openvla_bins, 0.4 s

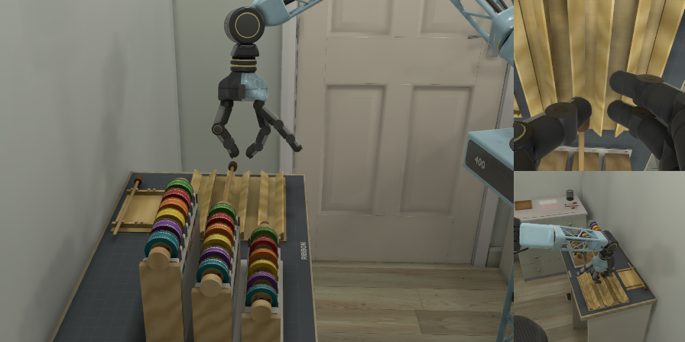R -33 -52 1449, -2 98 21, 100 2 -3, 14, tips 0 -20 176, 30 18 178, 0 18 178, -30 125 157. Base. Camera 727, 0 -90 -44

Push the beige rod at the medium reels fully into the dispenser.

128 141 132 127 128 128 24 128 128 128 128 128 128 128 128 128 128 128 128 128 128 128
